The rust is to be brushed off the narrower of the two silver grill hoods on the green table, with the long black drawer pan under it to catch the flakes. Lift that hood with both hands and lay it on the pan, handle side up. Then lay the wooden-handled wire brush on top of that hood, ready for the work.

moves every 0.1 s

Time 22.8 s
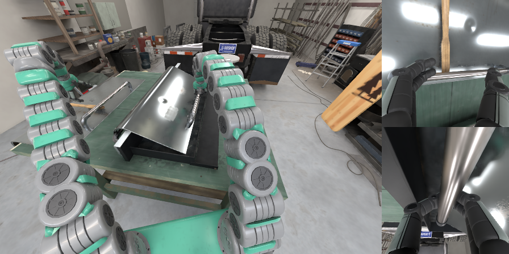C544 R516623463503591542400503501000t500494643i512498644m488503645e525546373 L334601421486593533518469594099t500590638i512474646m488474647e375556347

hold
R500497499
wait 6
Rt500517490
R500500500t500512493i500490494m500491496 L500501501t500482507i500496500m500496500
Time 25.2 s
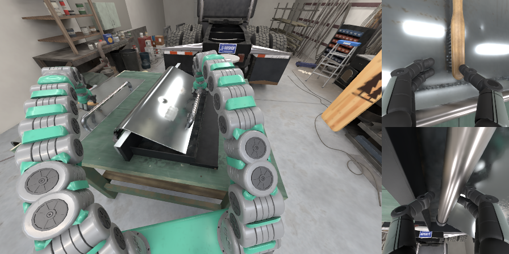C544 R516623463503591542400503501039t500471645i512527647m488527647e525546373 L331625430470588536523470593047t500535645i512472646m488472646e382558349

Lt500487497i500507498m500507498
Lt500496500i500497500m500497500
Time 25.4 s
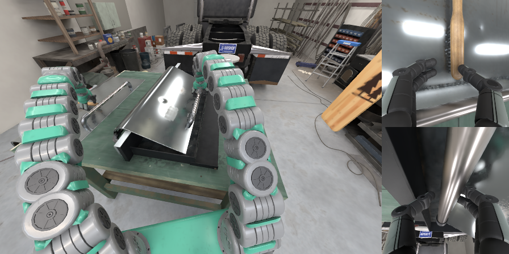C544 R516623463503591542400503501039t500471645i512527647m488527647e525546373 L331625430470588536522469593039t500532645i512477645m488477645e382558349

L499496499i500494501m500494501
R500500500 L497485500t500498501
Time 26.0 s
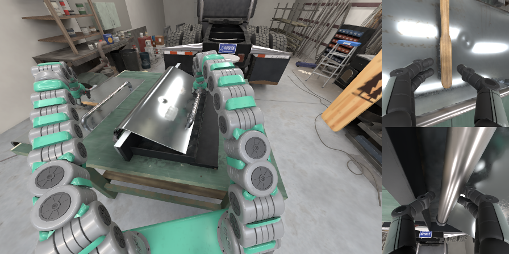C544 R517623463503591542400503501039t500471645i512528647m488527647e525546373 L322618435472587541526465590044t500531646i512470646m488470646e374566351

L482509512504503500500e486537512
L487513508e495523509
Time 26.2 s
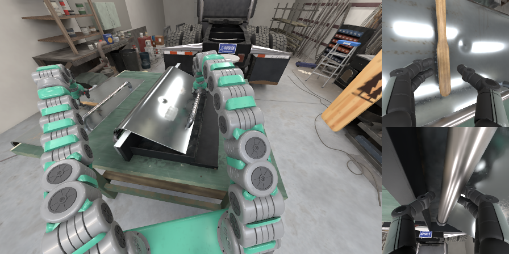C544 R517623463503591542400503501039t500471645i512528647m488527647e525546373 L319620437473586544528463589045t500532646i512470646m488470646e370574354

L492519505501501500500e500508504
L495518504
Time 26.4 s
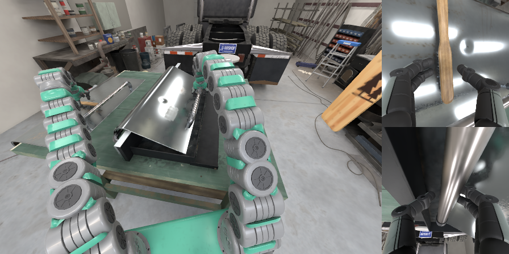C544 R516623463503591542400503501039t500471645i512528647m488527647e525546373 L317624438474585545528462588045t500532645i512470646m488470646e370577355

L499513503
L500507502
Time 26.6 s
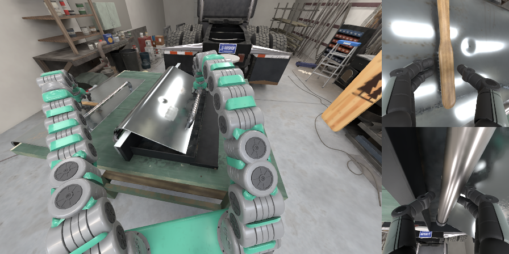C544 R517623463503591542400503501039t500471645i512528647m488527647e525546373 L317626439474585545528462588045t500532645i512470646m488470646e370578355

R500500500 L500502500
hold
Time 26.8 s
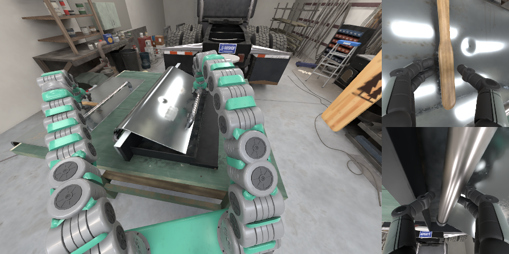C544 R517623463503591542400503501039t500471645i512528647m488527647e525546373 L317626439474585545528462588045t500532645i512470646m488470646e370577355

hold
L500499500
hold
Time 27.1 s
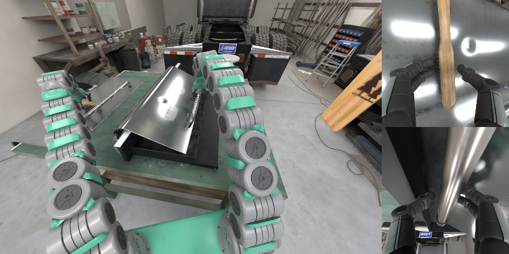C544 R516623463503591542400503501039t500471645i512528647m488527647e525546373 L317626439474585545528462588045t500532645i512470646m488470646e370577355

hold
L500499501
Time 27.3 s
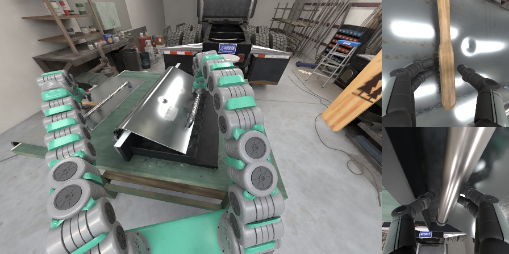C544 R516623463503591542400503501039t500471645i512528647m488527647e525546373 L317626439474585545528462588045t500532645i512470646m488470646e370577355

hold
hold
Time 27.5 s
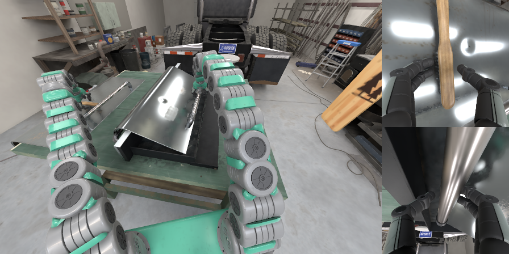C544 R516623463503591542400503501039t500471645i512528647m488527647e525546373 L317626439474585545528462588045t500532645i512470646m488470646e370578356

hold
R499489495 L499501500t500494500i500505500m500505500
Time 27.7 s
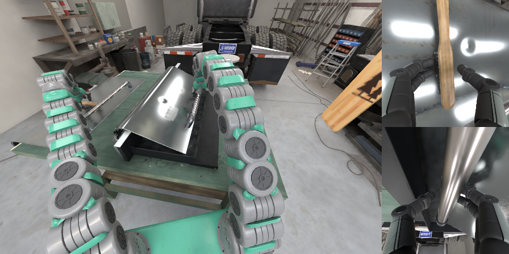C544 R516623463503591542400503501039t500471645i512528647m488527647e525546373 L317626439474585545528462588045t500532645i512470646m488470646e370578356

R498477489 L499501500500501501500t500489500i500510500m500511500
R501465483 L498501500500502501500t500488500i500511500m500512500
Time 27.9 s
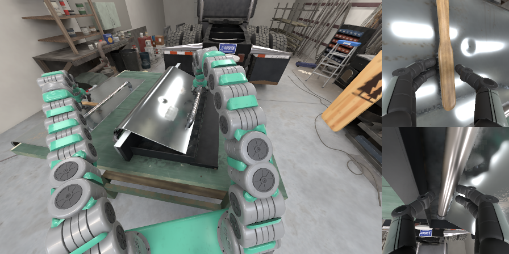C544 R516616460503590543400503501039t500471645i512528647m488527647e525543370 L317626439473585545529462588032t500525646i512476646m488476647e370578356

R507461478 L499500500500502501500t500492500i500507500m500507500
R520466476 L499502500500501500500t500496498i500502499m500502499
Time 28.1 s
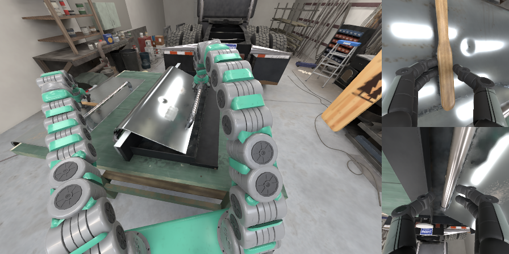C544 R518608455503590543400503501039t500471645i512528647m488528647e526536365 L317626439473585546531462588027t500523646i512478647m488480647e369578355

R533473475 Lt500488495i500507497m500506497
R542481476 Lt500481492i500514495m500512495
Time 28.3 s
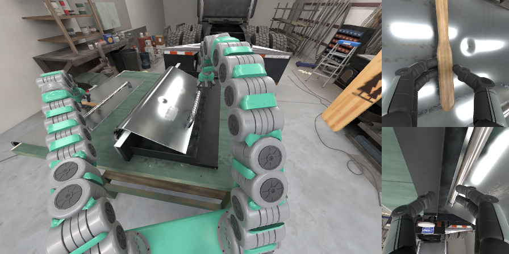C544 R524604451503590543400503501039t500471645i512528647m488528647e531530359 L317626439474585546530462587026t500522645i512478646m488480646e369579355

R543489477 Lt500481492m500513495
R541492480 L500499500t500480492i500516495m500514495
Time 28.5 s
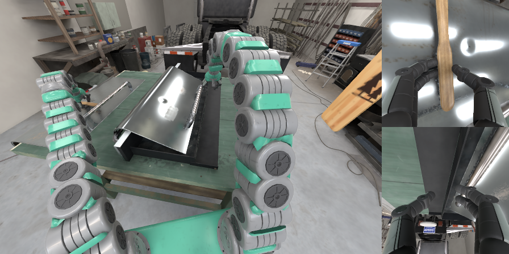C544 R536601445503590543400503501039t500471645i512528647m488528647e538526354 L317626439474585546530462587023t500520644i512479646m488481645e369579355

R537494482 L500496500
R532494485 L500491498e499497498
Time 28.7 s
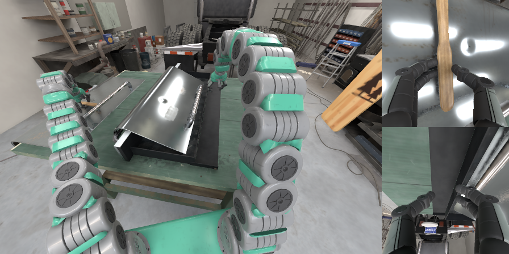C544 R543600441503590543400503501039t500471645i512528647m488528647e543523351 L317626439474585546530462588023t500520644i512479646m488481645e369581356

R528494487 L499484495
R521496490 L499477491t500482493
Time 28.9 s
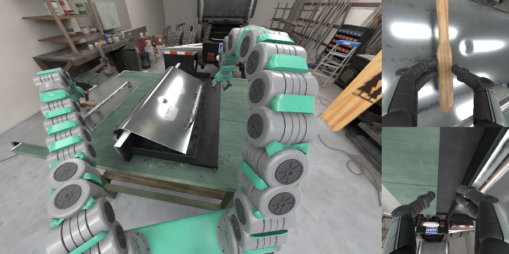C544 R548598439503590543400503501039t500471645i512528647m488528647e548522348 L316622438474585546530462587023t500520644i512479646m488481645e368579355

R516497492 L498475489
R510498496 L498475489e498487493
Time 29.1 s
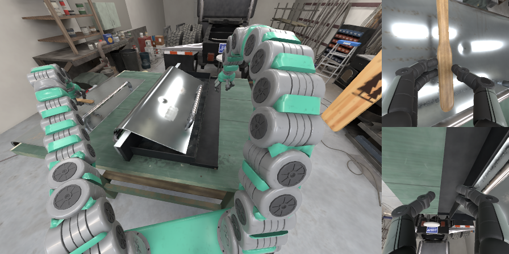C544 R551598437503590542400503501039t500471645i512528647m488528647e550521346 L316616435474585546531462587023t500520644i512479646m488481645e368576353

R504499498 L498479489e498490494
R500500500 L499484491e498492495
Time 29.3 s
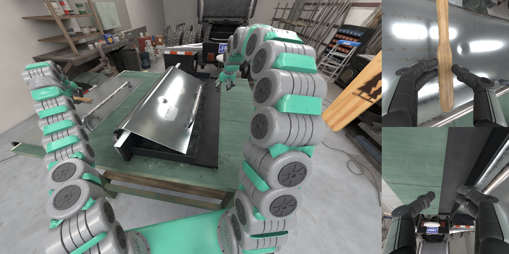C544 R552598437503591542400503501039t500471645i512528647m488528647e551521346 L316612433474585546531462587023t500520644i512479646m488481645e368574352

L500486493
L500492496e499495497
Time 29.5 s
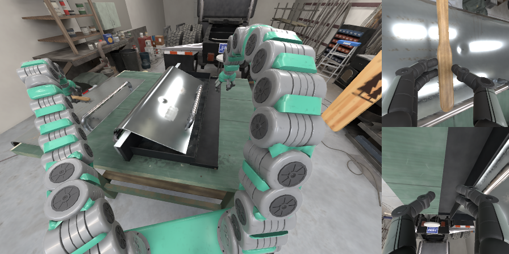C544 R552598437503591542400503501039t500471645i512528647m488528647e551521346 L316609432474585546531462587023t500520644i512479646m488481645e368572351

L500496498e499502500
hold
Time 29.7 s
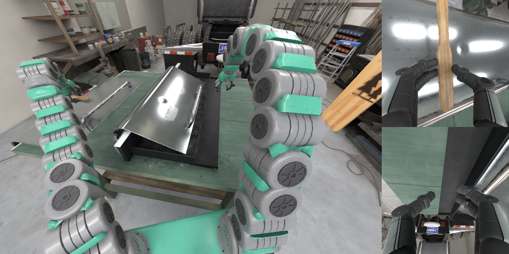C544 R552598437503591542400503501039t500471645i512528647m488528647e551521346 L316609432474585546531462587023t500520644i512479646m488481645e367572351

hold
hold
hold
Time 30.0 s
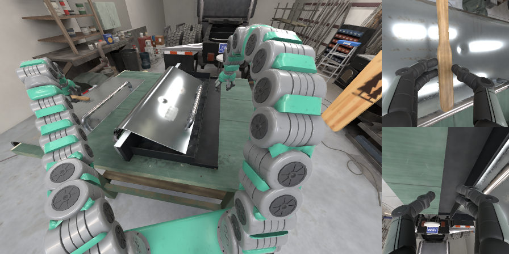C544 R552598437503591542400503501039t500471645i512528647m488528647e551521346 L316609432474585546531462587023t500520644i512479646m488481645e367572351

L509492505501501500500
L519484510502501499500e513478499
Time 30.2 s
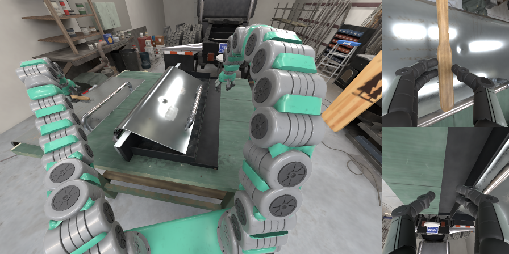C544 R552598437503591542400503501039t500471645i512528647m488528647e551521346 L317608432474585546531462587023t500520644i512479646m488481645e368571351

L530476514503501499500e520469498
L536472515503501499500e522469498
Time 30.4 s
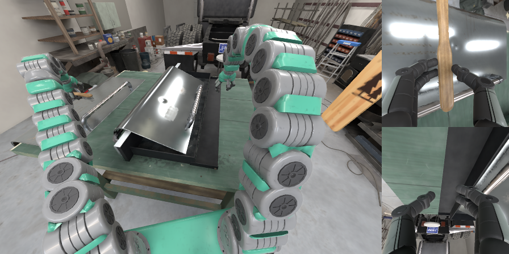C544 R552598437503591542400503501039t500471645i512528647m488528647e551521346 L323603435475584548531460586023t500520644i512479646m488481645e372565351

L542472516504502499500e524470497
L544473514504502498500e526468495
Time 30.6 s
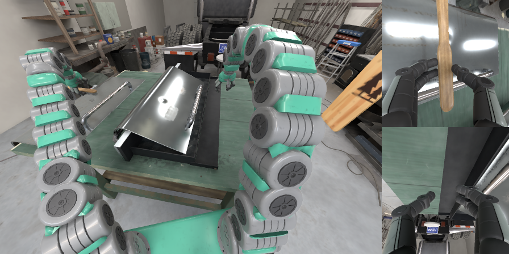C544 R552598437503591542400503501039t500471645i512528647m488528647e551521346 L331598439476583551532457585023t500520644i512479646m488481645e377559350

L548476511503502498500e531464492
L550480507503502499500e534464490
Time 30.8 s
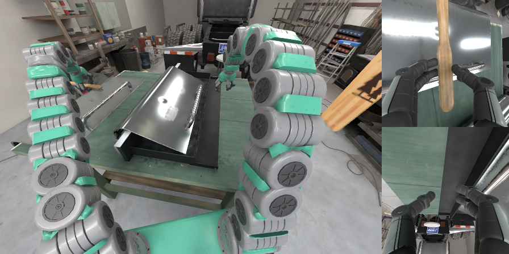C544 R552598437503591542400503501039t500471645i512528647m488528647e551521346 L341593441478582553532455583023t500520644i512479646m488481645e384551349

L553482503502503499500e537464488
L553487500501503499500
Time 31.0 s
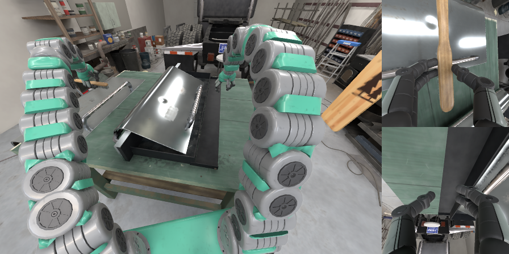C544 R552598437503591542400503501039t500471645i512528647m488528647e551521346 L352589442479581555534453581023t500520644i512479646m488481645e391544346

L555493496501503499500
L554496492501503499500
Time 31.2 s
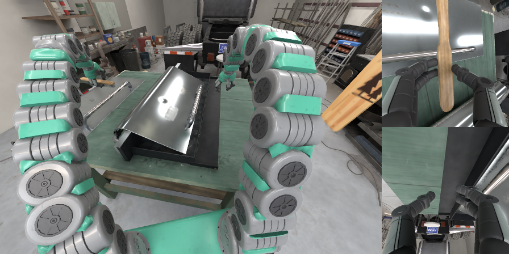C544 R552598437503591542400503501039t500471645i512528647m488528647e551521346 L364587442481580557535452580023t500520644i512479646m488481645e400537343

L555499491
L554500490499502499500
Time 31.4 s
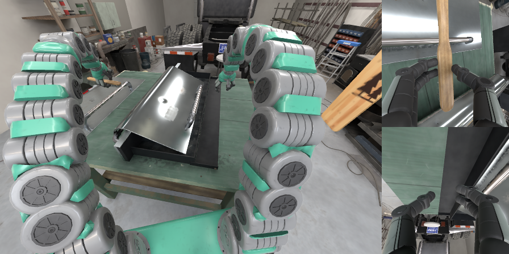C544 R552598437503591542400503501039t500471645i512528647m488528647e551521346 L376587440482580557536451580023t500520644i512479646m488481645e409532340

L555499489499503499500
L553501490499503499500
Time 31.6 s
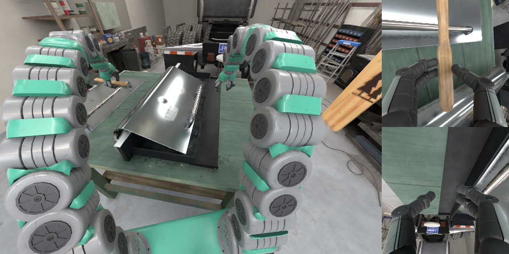C544 R552598437503591542400503501039t500471645i512528647m488528647e551521346 L384587438483580557537452579023t500520644i512479646m488481645e417528337

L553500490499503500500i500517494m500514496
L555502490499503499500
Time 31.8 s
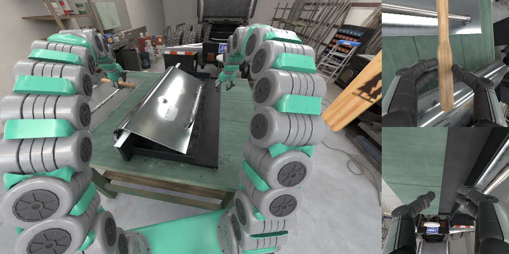C544 R552598437503591542400503501039t500471645i512528647m488528647e551521346 L399587435485581557539452578023t500520644i512479646m488481645e425526334

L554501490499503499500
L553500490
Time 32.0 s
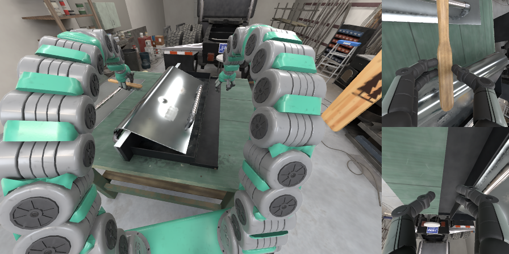C544 R552598437503591542400503501039t500471645i512528647m488528647e551521346 L407588433486581557540452578023t500520645i512479646m488481646e433524331

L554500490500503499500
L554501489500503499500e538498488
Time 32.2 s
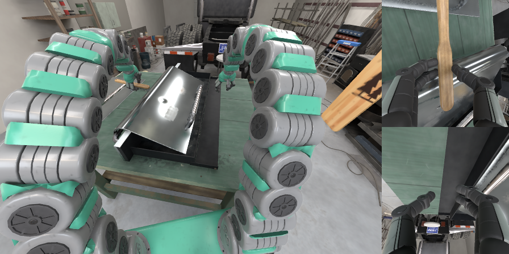C544 R552598437503591542400503501039t500471645i512528647m488528647e551521346 L422588431488581558541451577023t500520645i512479646m488481646e441523329

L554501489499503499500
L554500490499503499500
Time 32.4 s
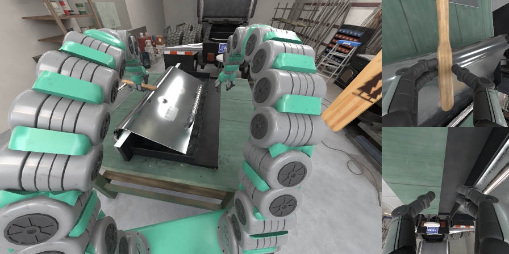C544 R552598437503591542400503501039t500471645i512528647m488528647e551521346 L430588429489581558543451576023t500520645i512479646m488481646e450523326

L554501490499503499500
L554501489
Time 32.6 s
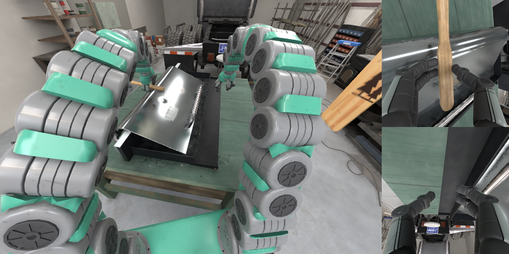C544 R552598437503591542400503501039t500471645i512528647m488528647e551521346 L445588426491581558544452575023t500520645i512479646m488481646e457523324

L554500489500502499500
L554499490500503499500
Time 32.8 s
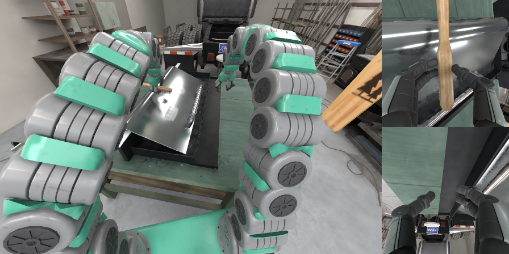C544 R552598437503591542400503501039t500471645i512528647m488528647e551521346 L456588424492581558545451575023t500520645i512479646m488481646e465523321

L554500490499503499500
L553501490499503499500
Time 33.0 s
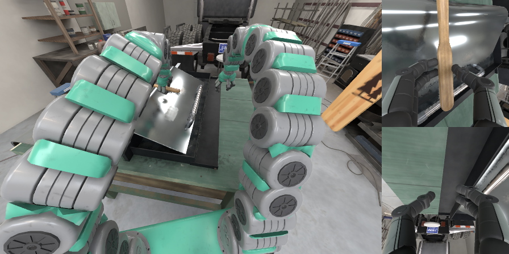C544 R552598437503591542400503501039t500471645i512528647m488528647e551521346 L468588422493582558546451574023t500520645i512479646m488481646e472524319

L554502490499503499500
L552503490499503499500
